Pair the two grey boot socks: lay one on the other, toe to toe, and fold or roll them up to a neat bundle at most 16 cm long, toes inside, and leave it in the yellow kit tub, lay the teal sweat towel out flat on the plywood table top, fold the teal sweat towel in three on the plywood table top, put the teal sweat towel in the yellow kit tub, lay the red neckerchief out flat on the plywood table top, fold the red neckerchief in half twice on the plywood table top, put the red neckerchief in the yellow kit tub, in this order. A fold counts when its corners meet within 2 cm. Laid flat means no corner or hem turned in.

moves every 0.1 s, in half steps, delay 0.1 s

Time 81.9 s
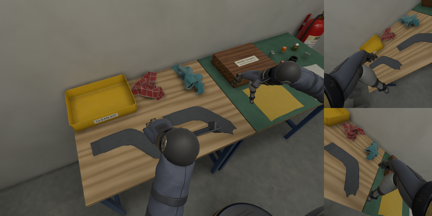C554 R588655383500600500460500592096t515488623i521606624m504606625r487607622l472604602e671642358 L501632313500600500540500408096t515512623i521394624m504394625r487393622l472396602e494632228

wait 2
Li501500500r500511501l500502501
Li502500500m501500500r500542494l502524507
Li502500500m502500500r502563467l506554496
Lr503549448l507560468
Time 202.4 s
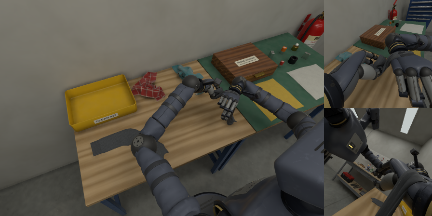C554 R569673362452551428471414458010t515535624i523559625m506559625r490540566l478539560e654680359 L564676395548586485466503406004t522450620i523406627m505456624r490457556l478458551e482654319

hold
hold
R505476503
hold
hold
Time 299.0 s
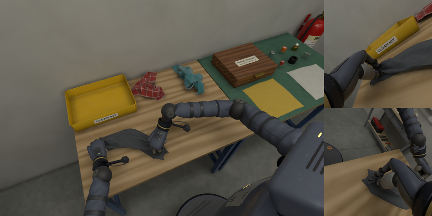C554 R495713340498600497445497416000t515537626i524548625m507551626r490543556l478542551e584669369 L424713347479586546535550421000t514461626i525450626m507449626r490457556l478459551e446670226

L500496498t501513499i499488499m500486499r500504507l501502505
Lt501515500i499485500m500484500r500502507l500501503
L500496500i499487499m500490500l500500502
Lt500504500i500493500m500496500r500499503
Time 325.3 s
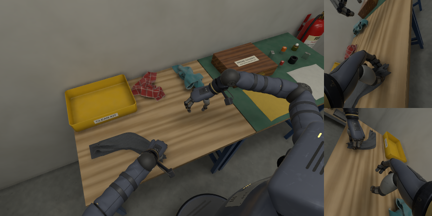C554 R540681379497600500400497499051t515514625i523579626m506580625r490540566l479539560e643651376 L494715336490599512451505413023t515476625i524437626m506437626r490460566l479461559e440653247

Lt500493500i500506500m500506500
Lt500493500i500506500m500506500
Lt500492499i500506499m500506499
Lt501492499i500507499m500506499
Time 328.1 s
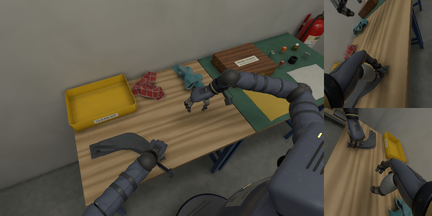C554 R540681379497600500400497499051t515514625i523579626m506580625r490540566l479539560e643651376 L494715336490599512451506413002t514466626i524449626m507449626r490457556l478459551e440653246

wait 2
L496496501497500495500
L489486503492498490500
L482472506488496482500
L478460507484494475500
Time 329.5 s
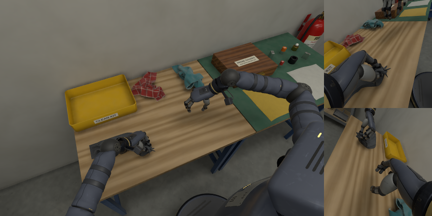C554 R540681379497600500400497499051t515514625i523579626m506580625r490540566l479539560e643651376 L479700340545589491472504404002t514466626i524449626m507449626r490457556l478459551e439650243

L454488509491482469500
L454492509494480467500
L452494509494478467500
L452494509495478470500
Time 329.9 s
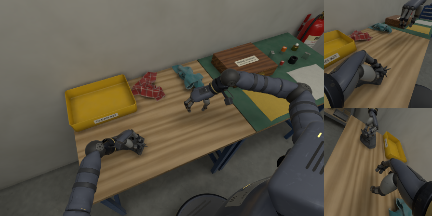C554 R540681379497600500400497499051t515514625i523579626m506580625r490540566l479539560e643651376 L470697342566575495488504401002t513465626i524449626m507449626r490457556l478459551e440653242

L450494508495478470500e502510499
L446496509497476470500
L440502509498474475500
L434506510500472477500
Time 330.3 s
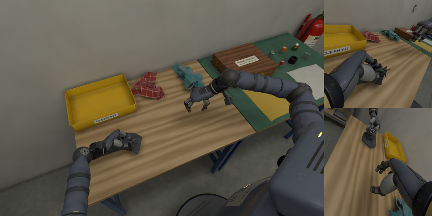C554 R540681379497600500400497499051t515514625i523579626m506580625r490540566l479539560e643651376 L459696344580560506506503400002t513465625i524449626m507448626r490457556l478459551e441656242

L430508509501470480500
L427512510503470480500e512538495
L425520512504470484500e516550502
L427534510503474488500e517548515
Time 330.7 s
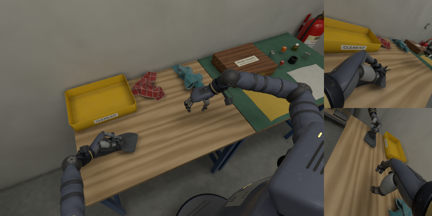C554 R540681379497600500400497499051t515514625i523579626m506580625r490540566l479539560e643651376 L443698347584548525528502404001t513465625i524449626m507448627r490457556l478459551e443664241

L439544513502480492500e518540527
L453552515501486496500e521540538
L472546512500492498500
L487536509
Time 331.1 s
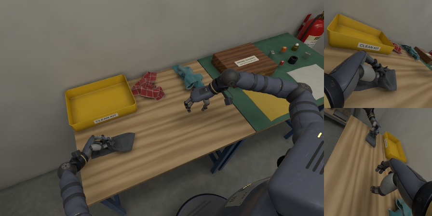C554 R540681379497600500400497500051t515514625i523579626m506580625r490540566l479539560e643651376 L433708350583544535538502408001t513465625i524449626m507448627r490457556l478459551e447672248

L497520505
hold
hold
hold
L502492500
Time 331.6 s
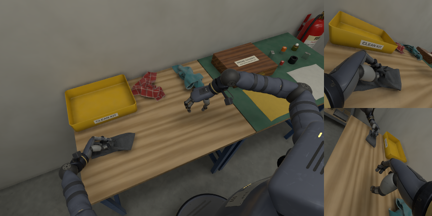C554 R540681379497600500400497499051t515514625i523579626m506580625r490540566l479539560e643651376 L432710351583544535538502408001t513465625i524449626m507448627r490457556l478459551e448673250

L508484502
L517472504
L523464506
L529466507
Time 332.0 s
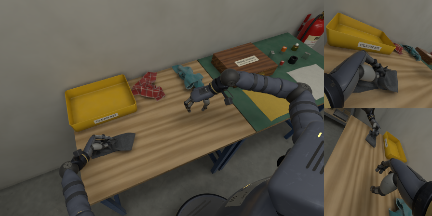C554 R540681379497600500400497499051t515514625i523579626m506580625r490540566l479539560e643651376 L435705352583544535538502408001t513465625i524449626m507448627r490457556l478459551e446671247

L532476510
L528494511
L518510509
L505524505
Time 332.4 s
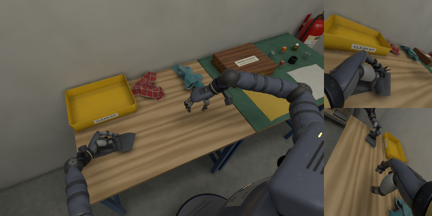C554 R540681379497600500400497499051t515514625i523579626m506580625r490540566l479539560e643651376 L441703354583544535538502408001t513465625i524449626m507448627r490457556l478459551e446671245

L494530500
L490526498
L492518498
L496508499
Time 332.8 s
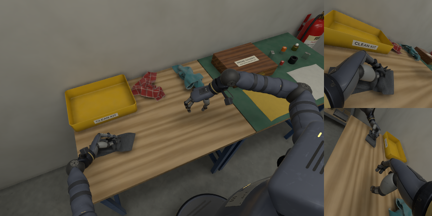C554 R540681379497600500400497499051t515514625i523579626m506580625r490540566l479539560e643651376 L440708354583544535538502408001t513465625i524449626m507448627r490457556l478459551e448674247

hold
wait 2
L494496499
L489490495
L480486491500498498500
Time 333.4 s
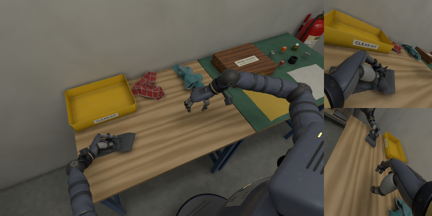C554 R540681379497600500400497499051t515514625i523579626m506580625r490540566l479539560e643651376 L439708353583544535538502408001t513465625i524449626m507448627r490457556l478459551e447673247

L474486487501496494500
L472494487505492489500
L472504489508490485500
L479512493506490485500
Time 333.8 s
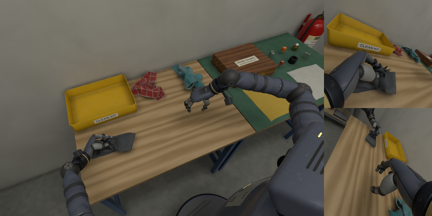C554 R540681379497600500400497499051t515514625i523579626m506580625r490540566l479539560e643651376 L433706351583538540542501409001t513465625i524449626m507448627r490457556l478459551e448674247

L489514495505490489500
L499514498
L502510500501498496500e509516504
L501506502500500498500
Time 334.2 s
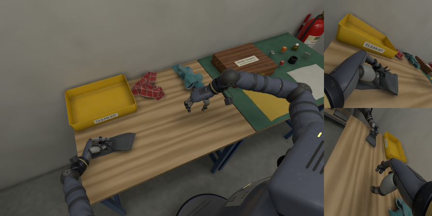C554 R540681379497600500400497499051t515514625i523579626m506580625r490540566l479539560e643651376 L431708350583532545547501412001t513464625i524449626m507448627r490457556l478459551e450677247

hold
L500500500
hold
hold
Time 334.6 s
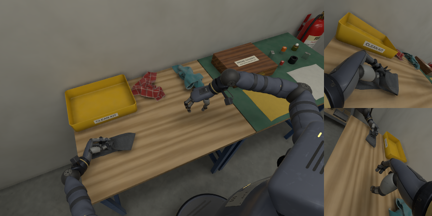C554 R540681379497600500400497499051t515514625i523579626m506580625r490540566l479539560e643651376 L431709351584531545547501412001t513464625i524449626m507448627r490457556l478459551e450678247

L498500500
L496500499t503488496i499502499m499503497r500501502l500501501
L496500499t502502499i500490501m500490499r500502506l501501503
L496500499t502512499i500487499m500486499l501502507
L496498499t502515500i500484500m500484499l500501505
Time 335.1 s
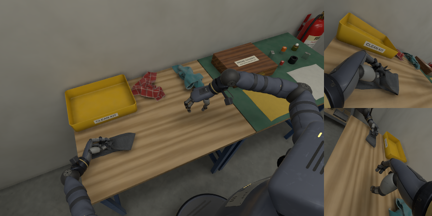C554 R540681379497600500400497499051t515514625i523579626m506580625r490540566l479539560e643651376 L431709350584531545547501412007t514464624i524443627m507442626r490459560l479460553e450678248

L496498499i500486499r500500502l500501504
L497500497t500505500i500493500r500500502l500500504
L497500497t500501500r500500502l500500504
L496500499r500500502l500500504
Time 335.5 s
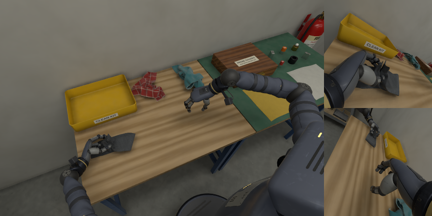C554 R540681379497600500400497499051t515514625i523579626m506580625r490540566l479539560e643651376 L430709350584531545547501412034t515478624i524428626m507429625r490459563l479461559e450678248

L496500499r500500502
L496500499l501500502
L496500499
L496500499l501500500
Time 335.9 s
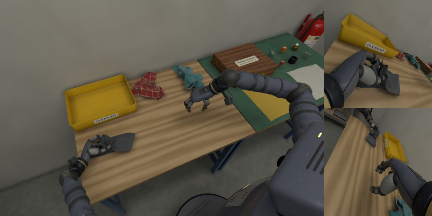C554 R540681379497600500400497499051t515514625i523579626m506580625r490540566l479539560e643651376 L429709350584531545547501412034t515478625i524429626m507429625r490459566l479461562e450678249

hold
hold
L499500498l500500499
L493492496
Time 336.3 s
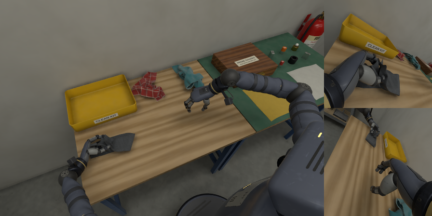C554 R540681379497600500400497499051t515514625i523579626m506580625r490540566l479539560e643651376 L429709350584531545547501412034t515478625i524429626m507429625r490459566l479461562e450677249

L485482494l500500498
L476470490500500502500
L470460486497500503500t500504500i500496500m500496501
L475460485495502511500t500508500i500492500m500492501
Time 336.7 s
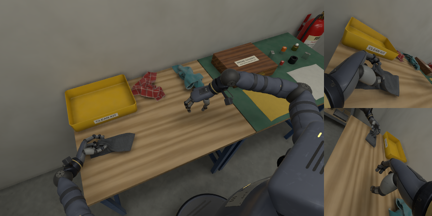C554 R540681379497600500400497499051t515514625i523579626m506580625r490540566l479539560e643651376 L424703348583532545547501412036t515479625i524428626m507428625r490459566l479461560e448674248

L486468484491502520500m500493500
L494476484489502528500
L501482482486504531500
L504482483485504533500
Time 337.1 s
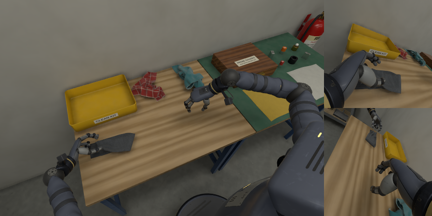C554 R540681379497600500400497499051t515514625i523579626m506580625r490540566l479539560e643651376 L422698344576551540545502411050t515485625i524421626m507421625r490459566l479461560e444668241

L504482484485502533500
L504484484485502535500e486462466
L504484484485504535500e487458470
L504484484485504533500
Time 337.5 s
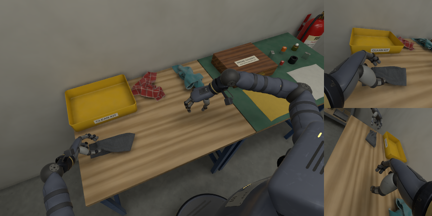C554 R540681379497600500400497499051t515514625i523579626m506580625r490540566l479539560e643651376 L422696340561573531542503410050t515486625i524421626m507421625r490459566l479461560e441660234

L504486484485504533500
L506486483485504533500
L508486484485504533500
L506486485485504535500
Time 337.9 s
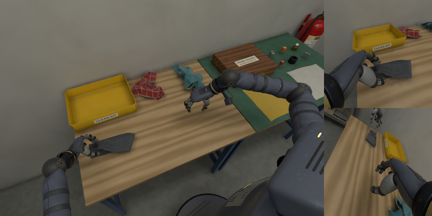C554 R540681379497600500400497499051t515514625i523579626m506580625r490540566l479539560e643651376 L423693336542589521539503408050t515486625i524421626m507421625r490459566l479461560e440654229

L506486485485504535500
L508488485486504531500
L505488487486502530500
L503492488490502522500
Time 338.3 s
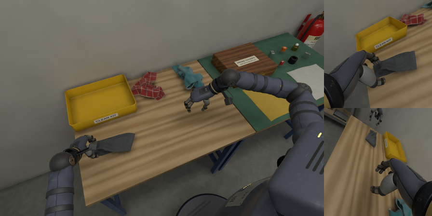C554 R540681379497600500400497499051t515514625i523579626m506580625r490540566l479539560e643651376 L423691333519598510536503407050t515486625i524421626m507421625r490459566l479461560e440649227

L502494492492502515500
L503498497496500507500
hold
hold
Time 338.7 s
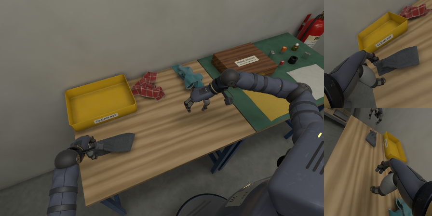C554 R540681379497600500400497499051t515514625i523579626m506580625r490540566l479539560e643651376 L423690332512599507536502407050t515486625i524421626m507421625r490459566l479461560e439648227

L510500509500504502500t500503500i500497500m500497500
L524500519499508504500t500512500i500488500m500488500
L544504532500512506500t500513500i500487500m500487500e498500524
L555508543500514508500t500510500e498502532
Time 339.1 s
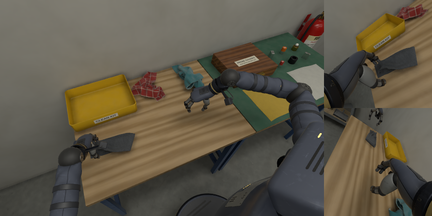C554 R540681379497600500400497499051t515514625i523579626m506580625r490540566l479539560e643651376 L428691335510599506531503405070t515495625i524410626m507411625r490459566l479461560e439649230

R502500500 L564518549499518510500
L566528550499518510500
L560538546501518511500
L554540540501518511500
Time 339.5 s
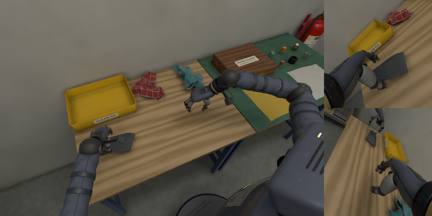C554 R540681379497600500400497499051t515514625i523579626m506580625r490540566l479539560e643651376 L441696346503600505518505402078t515500625i524407626m507407625r490459566l479461560e439652239

L538534528500514506500
L525524517501508504500
L513512507
hold
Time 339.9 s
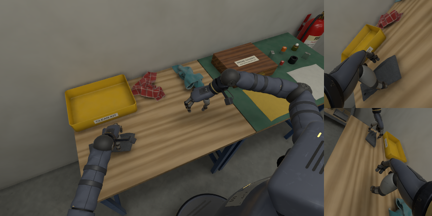C554 R540681379497600500400497499051t515514625i523579626m506580625r490540566l479539560e643651376 L447702350499600505511505401078t515500625i524407626m507407625r490459566l479461560e440655244

hold
hold
L500510500
L500524500
L500538500
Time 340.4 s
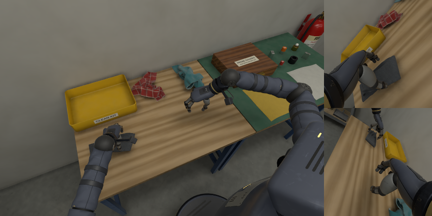C554 R540681379497600500400497499051t515514625i523579626m506580625r490540566l479539560e643651376 L447703350499600506511506401078t515500625i524407626m507407625r490459566l479461560e441656244

L500546500
L500542500
L500530500
L500516500
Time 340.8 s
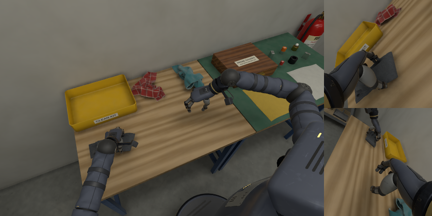C554 R540681379497600500400497499051t515514625i523579626m506580625r490540566l479539560e643651376 L447712350499600506511506401078t515500625i524407626m507407625r490459566l479461560e442659244

hold
hold
Lt500497500i500502500m500504500
Lt500496500i500503500m500505500
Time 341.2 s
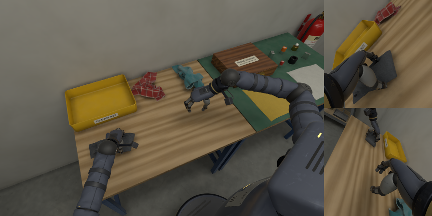C554 R540681379497600500400497499051t515514625i523579626m506580625r490540566l479539560e643651376 L447713351499600506511506401076t515499625i524408626m507408625r490459566l479461560e442660244

Lm500505500
Lt500496500i500503500m500505500
Lt500496500i500503500m500505500
Li500503500m500505500
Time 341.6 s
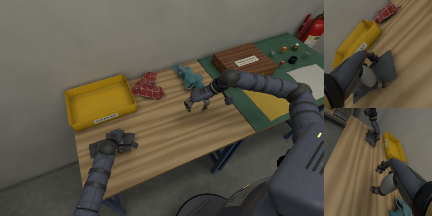C554 R540681379497600500400497499051t515514625i523579626m506580625r490540566l479539560e643651376 L447713350499600506511506401066t515494625i524412626m507415625r490459566l479461560e442660244

Lt500496500i500503500m500505500
Li500503500m500505500
Lt500496500i500504500m500505500
Lt500496500m500505500
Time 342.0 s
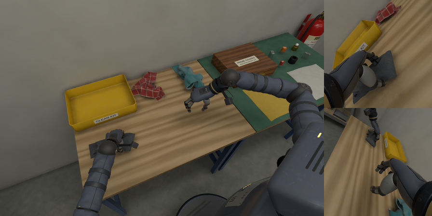C554 R540681379497600500400497499051t515514625i523579626m506580625r490540566l479539560e643651376 L447713350499600506511506401057t515490625i524416626m507421625r490459566l479461560e442660244

Lt500496500i500504500m500505500
Lt500496500i500504500m500505500
Lt500496500i500504500m500505500
Lt500496500i500505500m500505500
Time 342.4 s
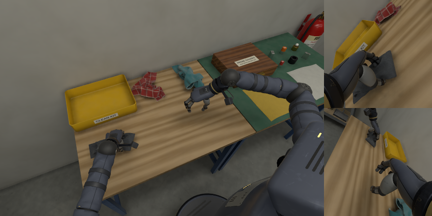C554 R540681379497600500400497499051t515514625i523579626m506580625r490540566l479539560e643651376 L447713350499600506511506401047t515486625i524420626m506428625r490459566l479461560e442660244

Lt500496500i500506500m500505500
Lt500496500i500506500m500505500
Lt500495500i500506500m500505500
Lt500495500i500507500m500505500
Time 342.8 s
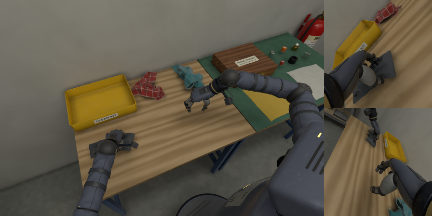C554 R540681379497600500400497499051t515514625i523579626m506580625r490540566l479539560e643651376 L447713350499600506511506401035t515481625i524428626m506434625r490459566l479461560e442660244

Lt500495500i500507500m500505500
Lt500494500i500507500m500505500
Lt500494500i500507500m500505500
Lt500494500i500507500m500505500
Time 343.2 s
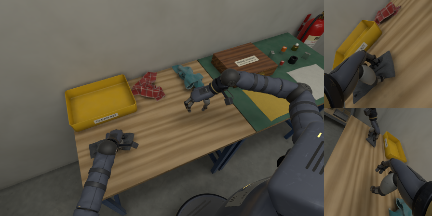C554 R540681379497600500400497499051t515514625i523579626m506580625r490540566l479539560e643651376 L447713350499600506511506401021t515474625i524437626m506440626r490459566l479461560e442660244

Lt500494500i500507500m500506500
Lt500494500i500507500m500506500
Lt500493499i499508499m500506499
Lt500493499i499508499m500506499
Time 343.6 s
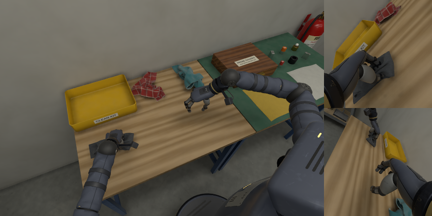C554 R540681379497600500400497499051t515514625i523579626m506580625r490540566l479539560e643651376 L447713350499600506511506401009t515470625i524445626m507446626r490459566l479461560e442660244

Lt500492499i499508498m500506499
Lt500497499i500508498m499507499
Lt500490497i499505498m499505497l500500499
Lt501483495i497507497m499507496r500500497l500500498
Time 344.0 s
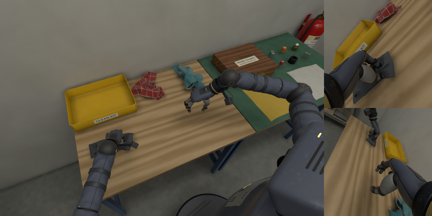C554 R540681379497600500400497499051t515514625i523579626m506580625r490540566l479539560e643651376 L447713350499600506511506401007t515471626i525450626m506449626r490459566l479461560e442660244

Lt502477494i497508497m499508495l501500497
Lr500500497
Lr500500497l501500497
Lr500500497
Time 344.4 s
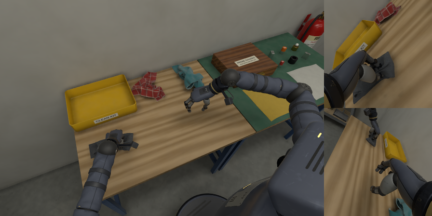C554 R540681379497600500400497499051t515514625i523579626m506580625r490540566l479539560e643651376 L447713350499600506511506401005t515469626i525449626m506448626r490460562l479461556e442660244

Lm499510495r500500497l500500498
Li496509496r500500497l500500498
Ll500500498
Lr500499498l500499498
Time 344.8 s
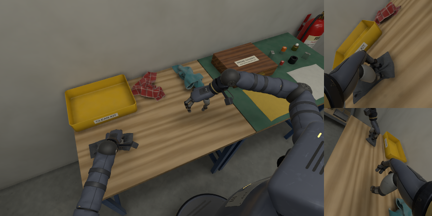C554 R540681379497600500400497499051t515514625i523579626m506580625r490540566l479539560e643651376 L447713350499600506511506401005t515469626i524449626m507448626r490460558l479461554e442660244

hold
Lr499499499l500499499
Lr499499499l500499499
L500502500
Lr500499499l500499499
Lr500499499l500499499
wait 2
Lr500499500
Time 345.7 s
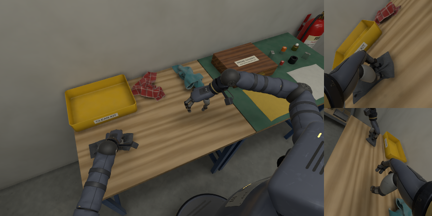C554 R540681379497600500400497499051t515514625i523579626m506580625r490540566l479539560e643651376 L447713350499600506511506401005t515469626i523449626m507448626r490457556l478458551e442660244

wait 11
L502496500
L508490502e498490501
L516480504
L521476507
L529480509
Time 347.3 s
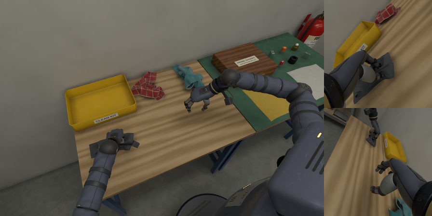C554 R540681379497600500400497499051t515514625i523579626m506580625r490540566l479539560e643651376 L449711351499600506511506401005t514469626i523449626m507448626r490457556l478458551e441658245

L534488511
L534500511
L531510510
L523514506
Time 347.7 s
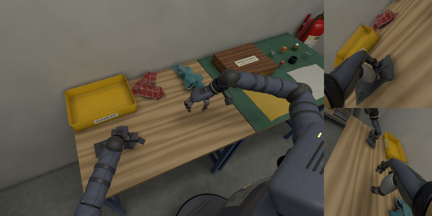C554 R540681379497600500400497499051t515514625i523579626m506580625r490540566l479539560e643651376 L456709353499600506511506401005t514469626i523449626m507448626r490457556l478458551e442659248

L514512503
L506508501
hold
L500500500
